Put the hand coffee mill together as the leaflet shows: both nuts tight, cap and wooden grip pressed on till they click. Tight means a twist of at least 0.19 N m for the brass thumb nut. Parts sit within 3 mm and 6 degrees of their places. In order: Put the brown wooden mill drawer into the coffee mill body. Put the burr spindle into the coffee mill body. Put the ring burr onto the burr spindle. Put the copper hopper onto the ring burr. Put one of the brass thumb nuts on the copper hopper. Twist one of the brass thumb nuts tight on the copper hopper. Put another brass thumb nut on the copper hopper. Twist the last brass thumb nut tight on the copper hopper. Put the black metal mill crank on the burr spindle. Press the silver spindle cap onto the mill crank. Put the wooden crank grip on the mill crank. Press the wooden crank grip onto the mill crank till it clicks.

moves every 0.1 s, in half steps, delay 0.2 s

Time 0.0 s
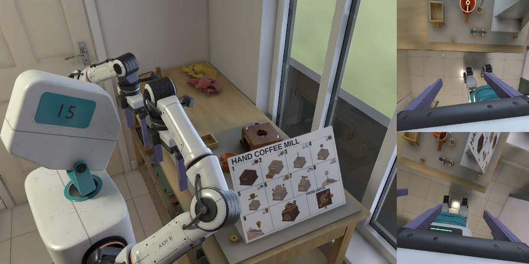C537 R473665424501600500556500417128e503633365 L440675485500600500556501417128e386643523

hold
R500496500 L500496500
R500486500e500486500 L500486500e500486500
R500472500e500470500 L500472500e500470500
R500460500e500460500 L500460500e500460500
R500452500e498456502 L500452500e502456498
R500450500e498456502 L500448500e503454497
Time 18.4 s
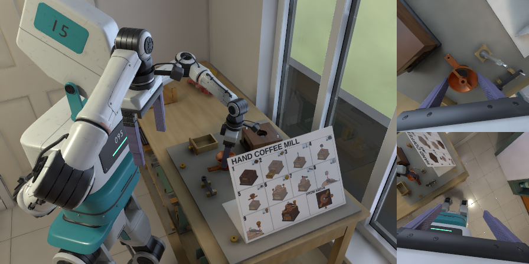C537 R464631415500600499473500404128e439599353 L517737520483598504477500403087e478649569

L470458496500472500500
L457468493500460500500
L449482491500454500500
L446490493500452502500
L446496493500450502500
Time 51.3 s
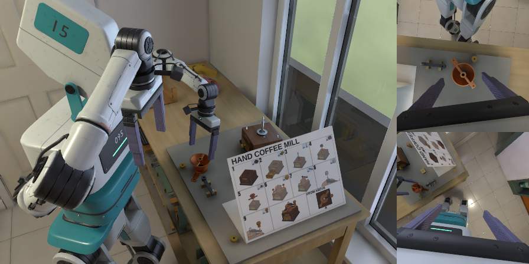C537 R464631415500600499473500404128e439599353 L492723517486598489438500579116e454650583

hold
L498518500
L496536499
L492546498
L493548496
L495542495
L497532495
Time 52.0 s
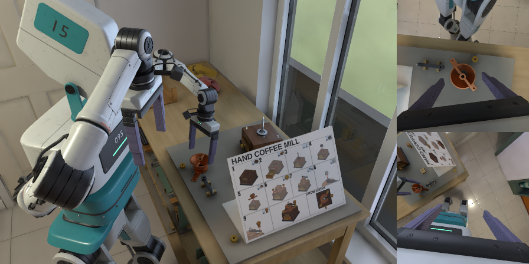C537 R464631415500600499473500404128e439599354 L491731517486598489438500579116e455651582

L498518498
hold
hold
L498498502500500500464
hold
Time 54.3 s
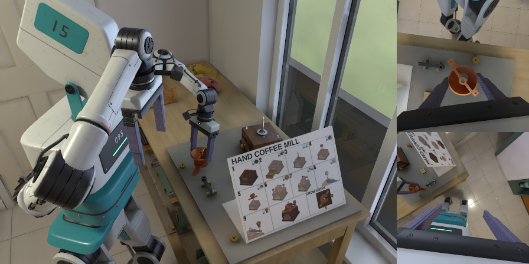C537 R464631415500600499473500404128e439599354 L492726517487598489434500575086e454650583

L581436534500452500500
L584446536500450500500
L586452537500450500500e528484485
L588456537500450498500e530480484
L588458537502448498500e532478482
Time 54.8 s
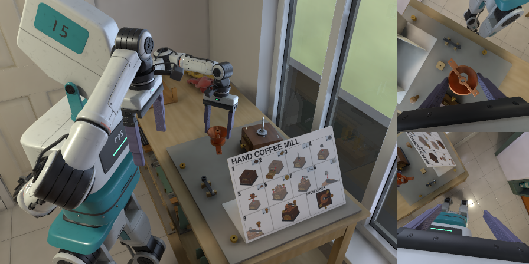C537 R464631415500600499473499404128e439599353 L514705527492598483408499539086e459647581

L586460539502448498500e533480480
L588460537500450498500e536476477
L588460537500450498500e538476473
L588462539502448498500
L586468539502450498500
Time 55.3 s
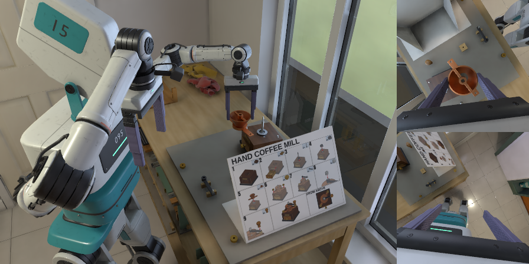C537 R465631415500600499473499404128e439599353 L538693537501598482400499491086e469641575

L576482535502456498500
L564502528502462498500
L541530519500476498500
L518552510500490498500
L505556503
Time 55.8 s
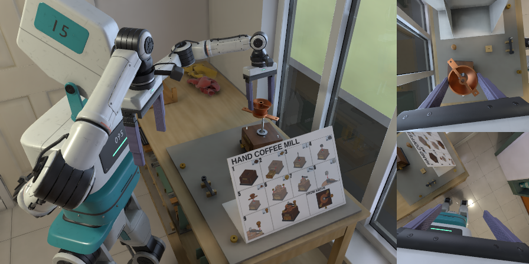C537 R465631415500600499473499404128e439599353 L558689547508598484413499451086e480638566

L502546500
L500526500
hold
hold
hold
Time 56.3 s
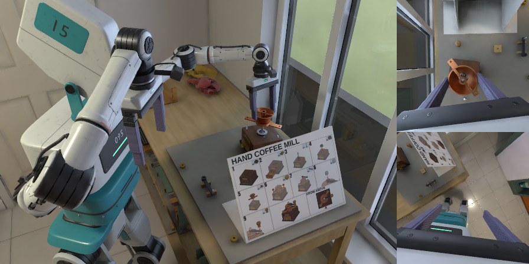C537 R465631415500600499473500404128e439599353 L560701547509598485414500449086e479641567

hold
L498502500500498500500
L498506500
L498512500
L498518500
L500522500
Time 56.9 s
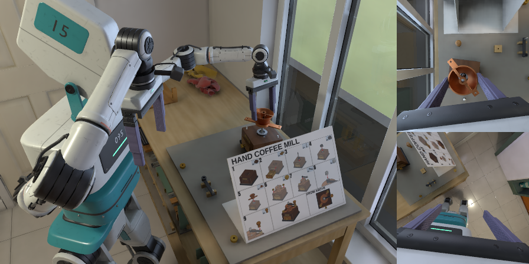C537 R465631415500600499473500404128e439599353 L559702547509598485414500449086e479641568

L500522500
L500522500
L500522500
L500522500
L500520500
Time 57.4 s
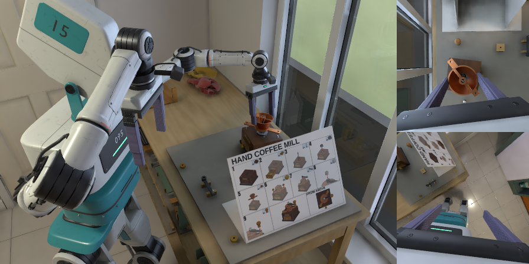C537 R465631415500600499473500404128e439599353 L559708547509598485414500449086e479643568

L500520502e500500500
L500518502e500500500
L500510500
hold
hold
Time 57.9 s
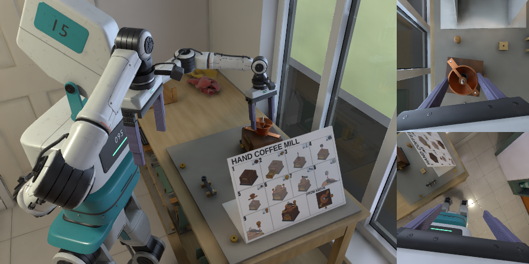C537 R465631415500600499473500404128e439599353 L559715547509598484414500449087e479645568

L500502502502500500518
hold
hold
hold
hold
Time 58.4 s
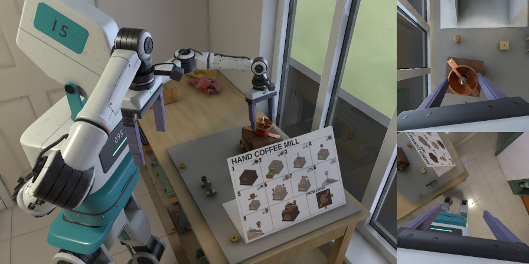C537 R464631414500600499473500404128e439599353 L559715548509599485414500449103e479645568

hold
L500496498
L500474498
L498450500
L494440501500498500500
L483446503502492502500
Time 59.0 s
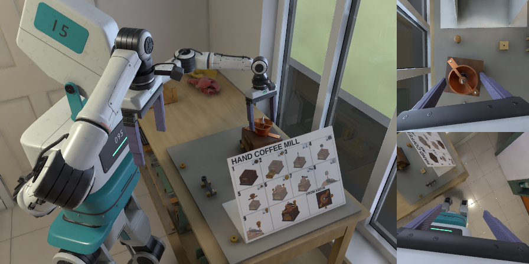C537 R465631415500600499473499404128e439599353 L559711548509599485414500449104e478643568

L456470505505482505500
L427494507509472508460
L408514509510464508460
L402528510512462511460
L399536503509460514460
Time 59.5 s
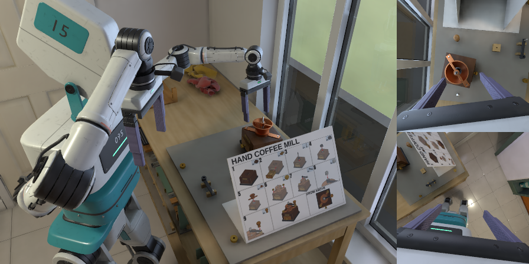C537 R465631415500600499473500404128e439599353 L550702548508599490422500438104e472643573

L399540495509460516475
L399542485509460516500
L399540476508458518500
L402540471506458518500
L404540463504458517500
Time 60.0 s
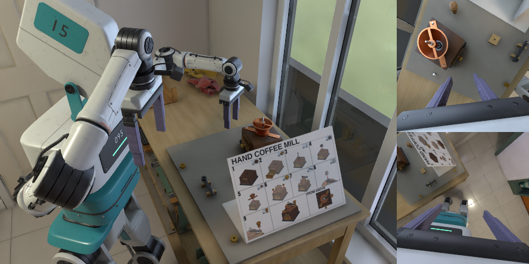C537 R464631415500600499473500404128e439599353 L520713547497600503454501411061e455649582

L405540457502458519500
L408540452502458519500
L411540446500460518500
L414538445498460518500
L416536441498460518500
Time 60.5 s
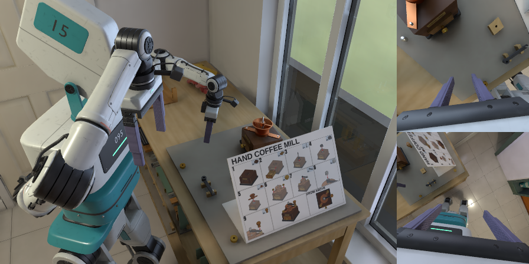C537 R464631415500600499473500404128e439599353 L494723536480598503492501400054e451650584

L422532443496462518500
L441524453497470514500
L462518467498480508500
L481508484497490503500
L493502494
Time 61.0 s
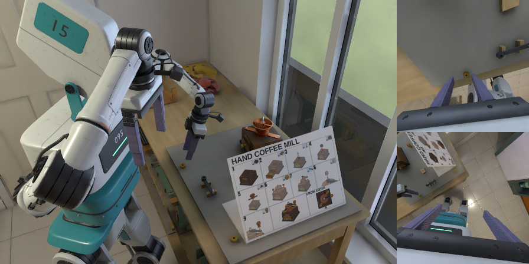C537 R464631415500600499473499404128e439599353 L476731522468595493523501403054e451651584

hold
hold
hold
L498514498
L495530497500502500500
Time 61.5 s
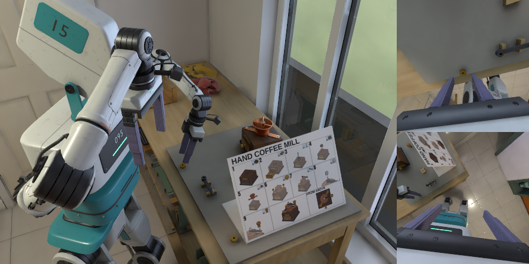C537 R464631415500600499473500404128e439599353 L473733520467594491527500404054e450651584

L493538496
L489536496
L488532497
L492524498
L496512499
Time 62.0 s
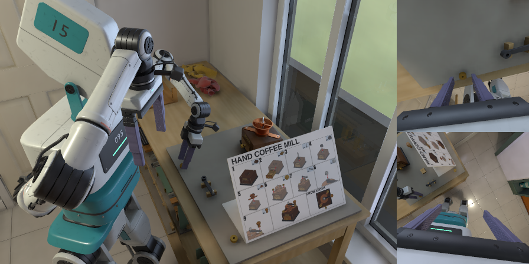C537 R465631415500600499473500404128e439599353 L471741519467594491526500404054e453651583

L498504500
hold
L500500500500500500462
hold
hold
hold
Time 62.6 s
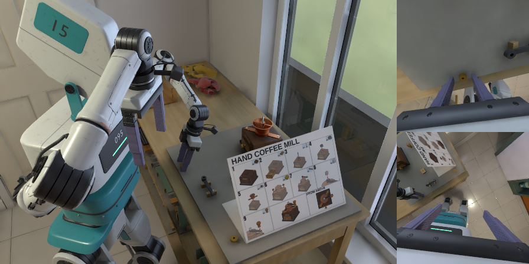C537 R464631415500600499473500404128e439599353 L470743519467594491526500404054e454652583

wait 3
L500500500500500500492
hold
hold
L504476501500496500500
L511450504500490500500
L532440513500470500500
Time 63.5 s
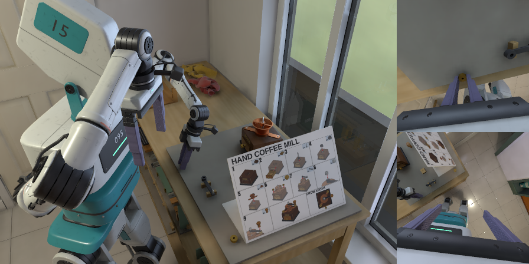C537 R464631415500600499473500404128e439599353 L470743519467594491526500404024e454652583

L554440524500450502500
L567448531500438502500
L573458532500432500500
L575464532500432500500
L577466533500432500500e482508500
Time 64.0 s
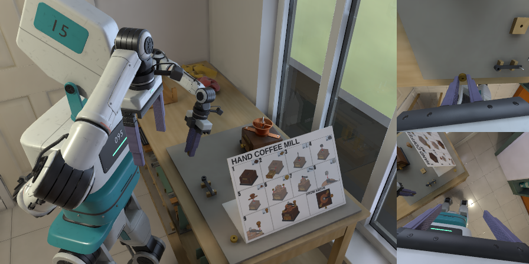C537 R465631415500600499473500404128e439599353 L483728524473594478563500423024e443650586

L576468535500432500500
L576468535500432500500
L576468535500432498500
L578468537500432498500
L578468539500432500500
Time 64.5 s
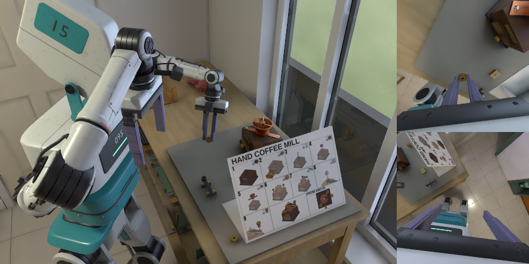C537 R464631415500600499473500404128e439599353 L502719533489594466596501471024e440651586

L578468539500432500500
L578468539502432498500
L578470539502432498500
L577472541500432500500
L575476541500432500500
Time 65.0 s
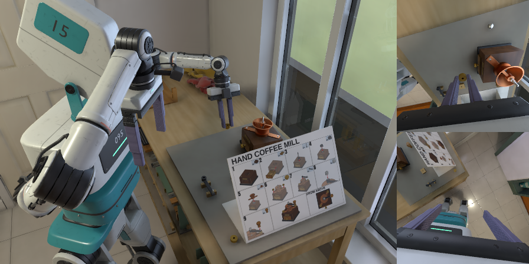C537 R464631415500600499473500404128e439599353 L525709545514594469591500542024e444650585

L566486537500438498500
L556500532500448498500
L538526522500466498500
L518546510500482500500
L505550505
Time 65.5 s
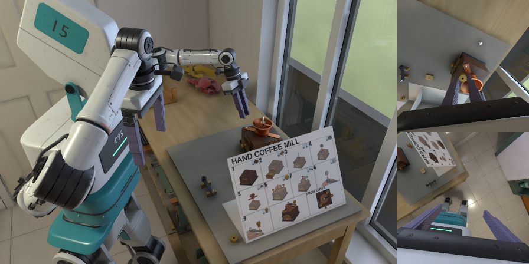C537 R464631415500600499473500404128e439599353 L543706555529594480555501584024e451649584

L502542502
L500526500
hold
L498500500
hold
